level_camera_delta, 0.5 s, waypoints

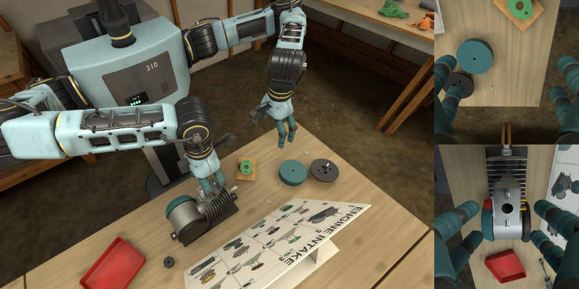R -63 502 270, 0 100 0, 54 0 -84, 54, tips 18 -35 131, 19 35 131, -19 34 131, -19 -35 131. L 133 507 438, 0 100 0, -54 0 84, 100, tips 19 58 131, 19 -58 131, -19 -58 131, -19 58 131. Base. Camera 723, -5 79 61, 100 7 0

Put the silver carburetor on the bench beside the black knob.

R498500498500500500501t500500500i500500500m500500500r500500500 L500500500500500500501t500500500i500500500m500499500r500500500 B500500500
